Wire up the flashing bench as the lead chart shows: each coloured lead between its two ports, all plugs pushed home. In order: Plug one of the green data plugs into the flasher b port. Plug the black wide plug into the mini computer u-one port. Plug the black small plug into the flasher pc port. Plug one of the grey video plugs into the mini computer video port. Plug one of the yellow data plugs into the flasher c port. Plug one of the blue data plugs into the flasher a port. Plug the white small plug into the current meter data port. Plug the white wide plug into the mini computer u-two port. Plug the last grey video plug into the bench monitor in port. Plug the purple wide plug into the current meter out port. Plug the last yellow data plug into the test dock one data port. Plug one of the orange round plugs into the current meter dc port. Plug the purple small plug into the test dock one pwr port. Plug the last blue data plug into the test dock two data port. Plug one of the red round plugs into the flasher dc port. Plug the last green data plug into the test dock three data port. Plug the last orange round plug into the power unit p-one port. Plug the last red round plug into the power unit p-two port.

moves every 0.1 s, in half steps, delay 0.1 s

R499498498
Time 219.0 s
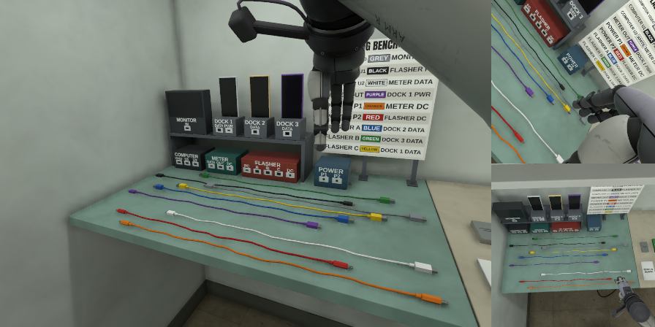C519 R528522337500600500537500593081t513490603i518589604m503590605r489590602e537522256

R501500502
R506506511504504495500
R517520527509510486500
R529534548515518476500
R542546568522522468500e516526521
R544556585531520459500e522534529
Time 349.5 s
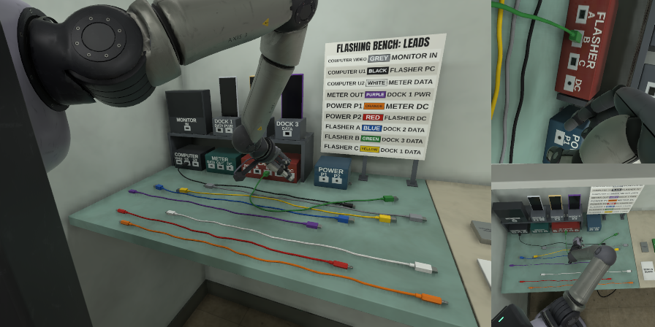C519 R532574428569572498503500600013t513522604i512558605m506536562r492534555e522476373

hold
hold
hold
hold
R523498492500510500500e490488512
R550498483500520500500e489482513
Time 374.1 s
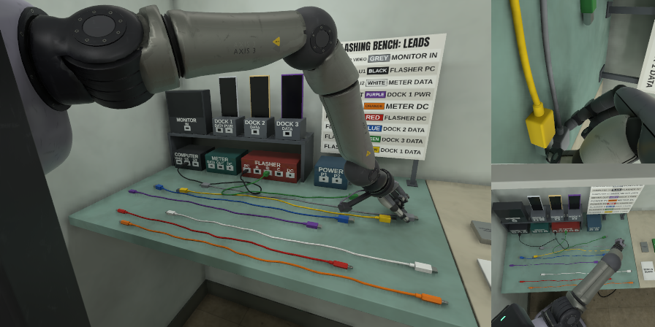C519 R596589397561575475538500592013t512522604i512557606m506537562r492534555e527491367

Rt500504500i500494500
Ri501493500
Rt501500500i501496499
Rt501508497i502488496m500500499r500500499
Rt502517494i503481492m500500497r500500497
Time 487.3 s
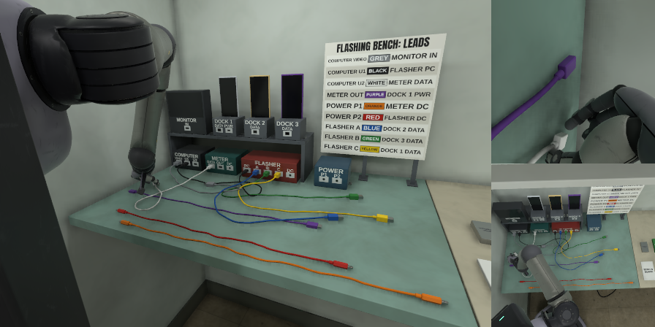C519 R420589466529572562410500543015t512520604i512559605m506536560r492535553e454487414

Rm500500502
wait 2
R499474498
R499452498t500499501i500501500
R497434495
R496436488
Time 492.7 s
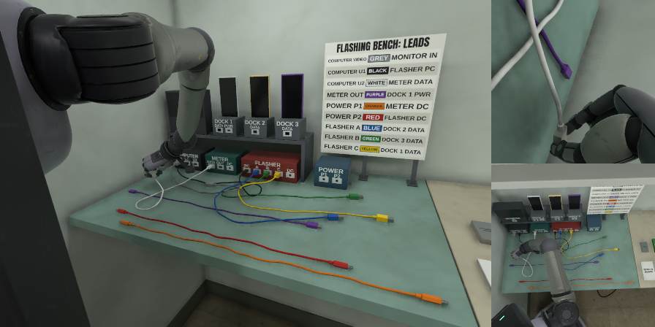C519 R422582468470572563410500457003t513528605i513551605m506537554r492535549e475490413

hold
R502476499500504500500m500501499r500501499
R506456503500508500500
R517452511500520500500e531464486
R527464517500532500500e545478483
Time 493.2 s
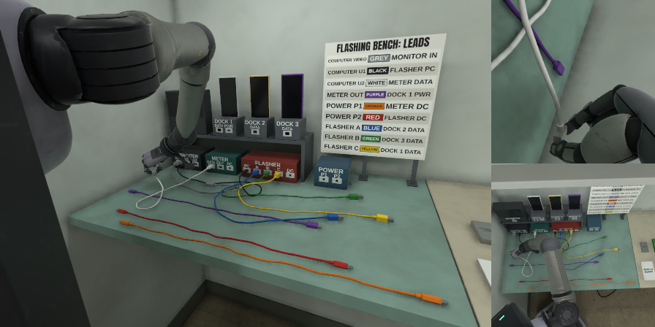C519 R422579468472572563409500459004t513528605i513551605m506538553r492536547e476487413

R537482523500542500500e558500481
R541492526500546500500e568518478
R541500526500546500500e571536476
R541500526500544500500e565542477
R537502523498542501500e537522485
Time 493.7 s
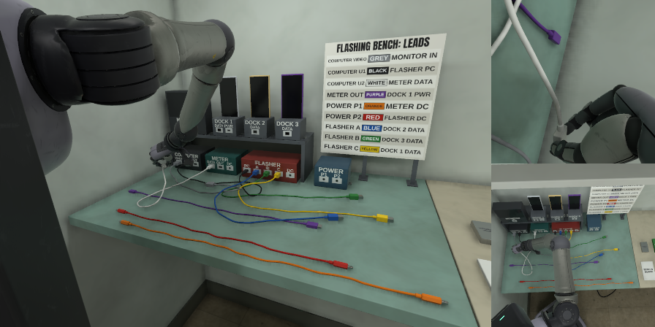C519 R430576474491572569401500487004t513529605i513551605m506538552r492536547e487487409

R537502523497542499500e496496502
R532502522499538498500e472476510
R529500521501534497500e460468514
R524500515502524499500e467474510
Re479484507
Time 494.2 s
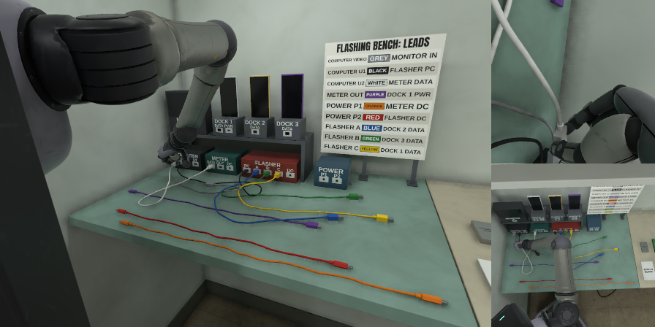C519 R438576479509573568401500513004t513529605i513551605m506538552r492536547e488487409

hold
hold
hold
R505500504499510498500
R510500511499518498500
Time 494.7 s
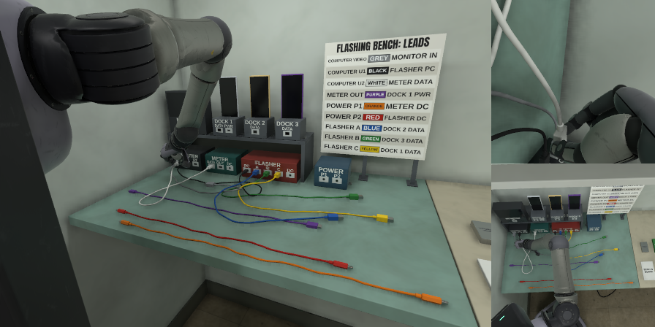C519 R439576480512572568402500517004t513529605i513551605m506538552r492536547e486486410

R519502519500530500500
R525502523502536499500
R525500523502536499500
R524500519502530499500
R515498512500520500500
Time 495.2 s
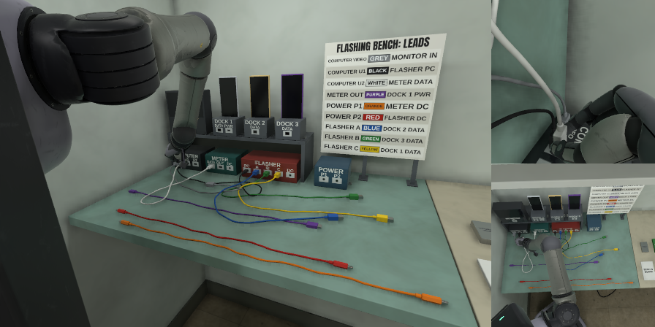C519 R444577484525572564407500537004t513529605i513551605m506538552r492536547e477483412

hold
R500498500
hold
hold
hold
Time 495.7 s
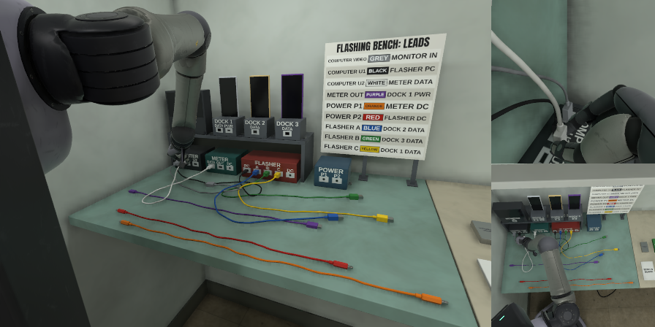C519 R446577485529573562410500543004t513529605i513551605m506538552r492536547e474482412

R502520508504502498500
R507538517504504498500
R513542529504506498500
R516528535
R512512528502502499500
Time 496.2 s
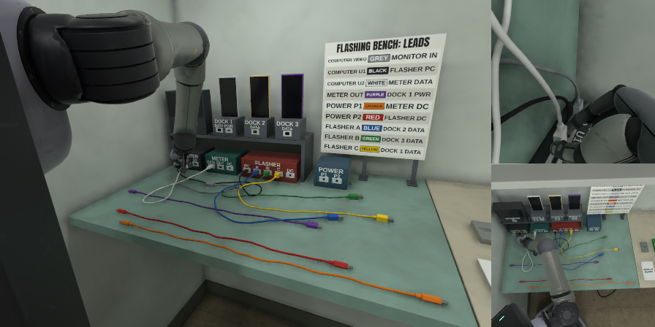C519 R447582488531572563411500545004t513529605i513551605m506538552r492536547e473487413

hold
Rt503519493
hold
hold
R501498502501500502500
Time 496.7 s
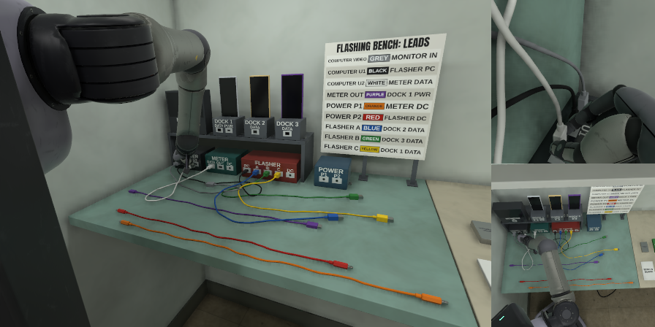C519 R448584491532571563411500545004t513528605i513551605m506538552r492536547e473491414

R503498505
R502498508
R503496510
R502496508
R503496510
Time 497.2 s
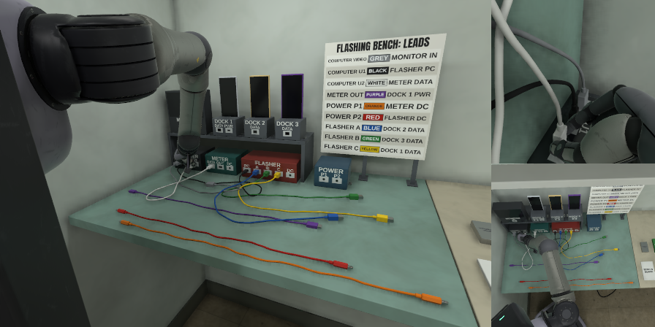C519 R449584492531571563411499545004t513528605i513551605m506538552r492536547e474492414

R505498509
R505498509
hold
hold
hold
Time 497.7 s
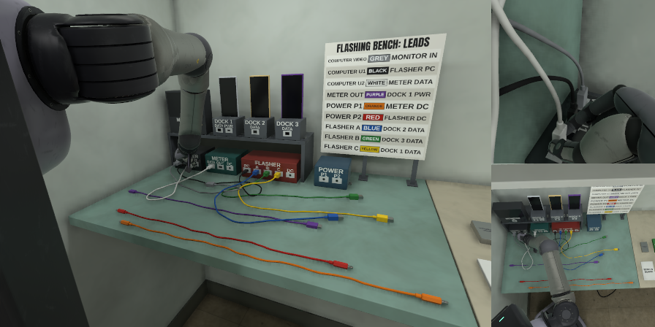C519 R449583493531571563411499545004t515528605i513551605m506538552r492536547e474493414

R505500506t502530486i506472486m500499501
R509500509t504540475i509463475
R510502511t504541474i509462474
R513500511
R514500513t503539475i509461473m499501499
R515500515t503538476
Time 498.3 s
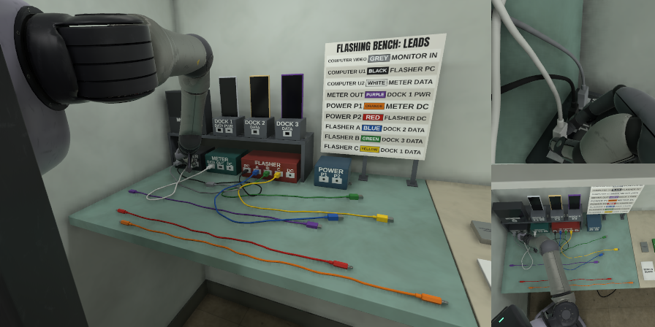C519 R449583494531571563411499545002t516531604i513552605m506537553r492536547e475493414

Rt502536477i510458471
Rt501533479i510456470
hold
Rt499531481i510455469
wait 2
R507500505503498501500
R505500502503494501500e526510493
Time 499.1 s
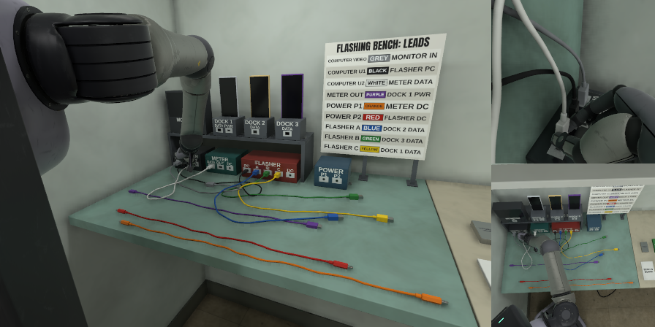C519 R450583494531572563410499545000t517535603i513555606m505538552r492536547e475494413

R506500499503492501500e532512492
R509500500500492500500t498531481i510455468
R509498500500494500500
hold
Rt498530482i510454468
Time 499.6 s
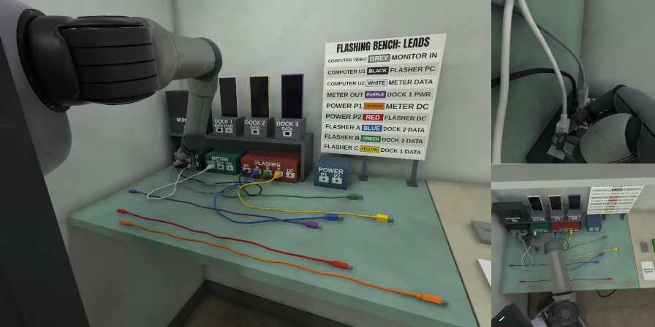C519 R450583494527571565408498540000t516535603i513556606m505538552r492536547e480495412

hold
hold
R507500505
R509500509
R510500511
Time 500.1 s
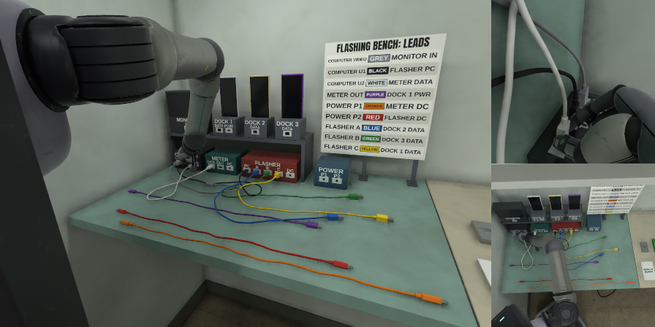C519 R451583493527571565408498539000t514534603i513556605m505538552r492536547e481495412

R513500511
R514502513
R515502515
R516502517
R516502518
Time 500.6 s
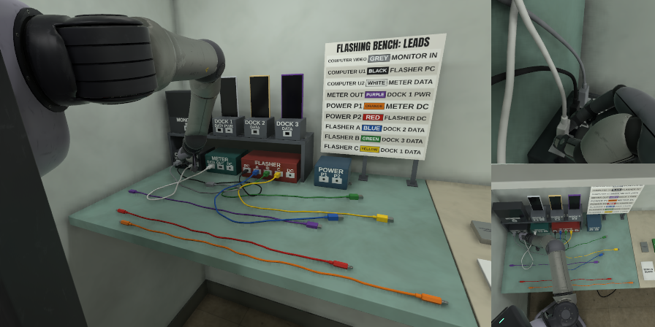C519 R451583494526572565408498539000t514534603i513556605m505538552r492536547e482497412

hold
Rt506535477i509457473
hold
hold
hold
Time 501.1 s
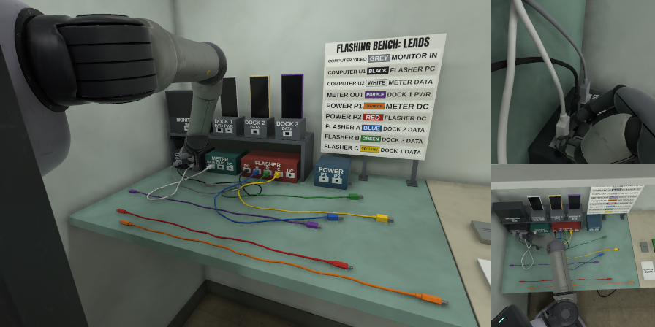C519 R452584495526571565408498539000t513535603i513556605m505538552r492536547e482498412

hold
R507500505
R504500503t505529482i508459478
R501500497t504525486i507462482
R499498494t504523488i506465484
R496498493t504521489i506466485
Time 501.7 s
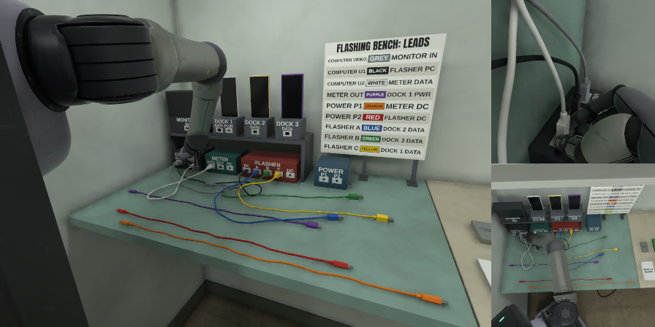C519 R452584495526571565408498539000t513535603i513557606m505538552r492536547e482497412

R498500492t504520490i506468486
Ri505469487
Rt504520490i505471488
hold
Ri505472488
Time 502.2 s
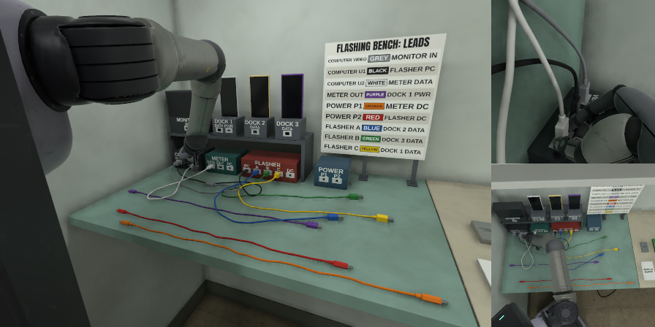C519 R452583495527571565408498540001t512533603i513555606m505538552r492536547e481496412

Rt504520491
Rt502510496i502485496
Rt501500500i501500500
Rt500499500i500502500
Rt500497500i500502500
Rt500496500i500502500
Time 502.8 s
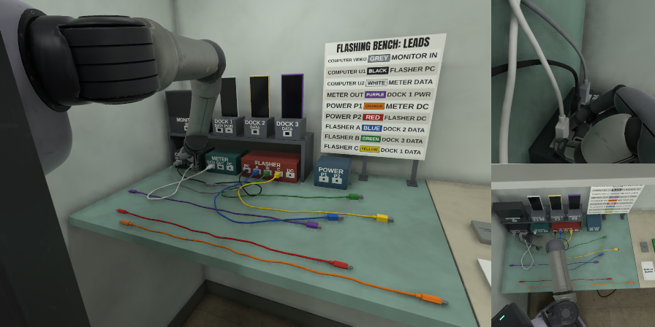C519 R452584495527571565408498540004t512532603i512559607m505538552r492536547e481496412

Rt501491500i501503499m500499502r500499502
Rt501492501i501501499m500498506r500498505
Rt500493501i500500499m500498506r500498506
Rt500496501i500497500m500499506r500499505
Rm500500505r500499504
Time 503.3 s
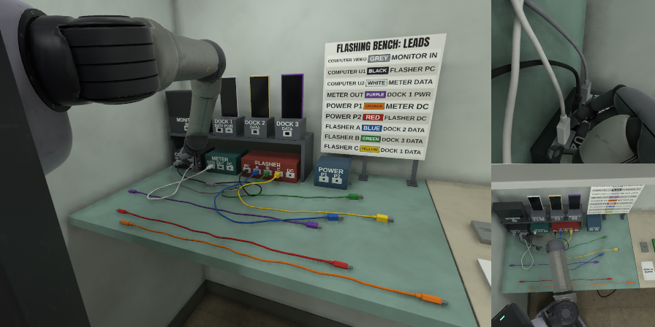C519 R452584494527571565408498540013t512523604i513561606m505536558r492534552e481496412

Ri500497500m500500502
Rm500500502
Rm500501501r500500501
Ri499497499
Rm500501501
Rm500500501
Ri500497499
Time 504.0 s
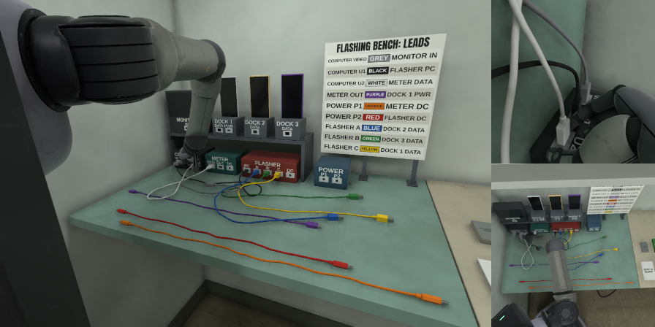C519 R452584494527571565408498540014t512521605i512559605m505537562r492533556e481496412

R497492495
R491476487
R483454473
R474436450i501497500
R465426428i500500501
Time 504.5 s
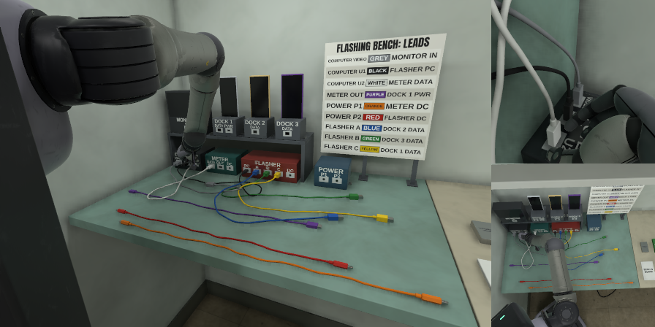C519 R451580492527571565408498540013t512521605i512557605m505536562r492534556e481492412

R458426411
R454430400t500496500i500505500
R455436397
R463444400
R480456414
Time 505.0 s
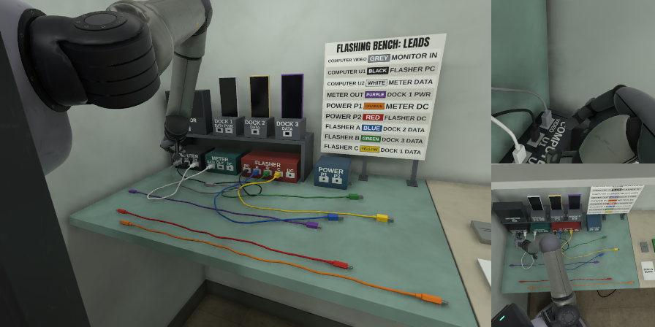C519 R442566475527571565408498540018t512518605i513560605m505536562r492534556e476471409

R494470433
R501482459
R501492479
hold
hold
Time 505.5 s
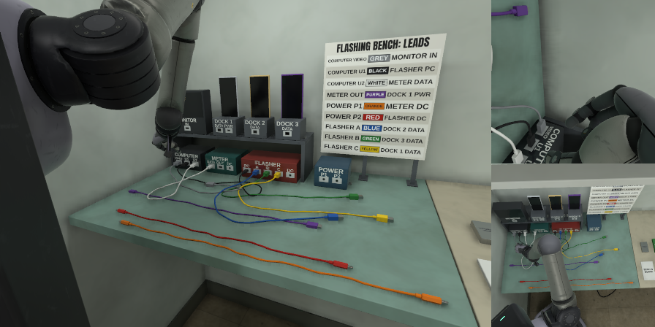C519 R441561464527571565408498540019t512517605i513561605m505536562r492534556e475462404

hold
R499498498
R506496499498504505500
R518494500494512514500
R534490500489522526500e538496487
R547488500484532538500e547494482
R561486495479540547500e555492476
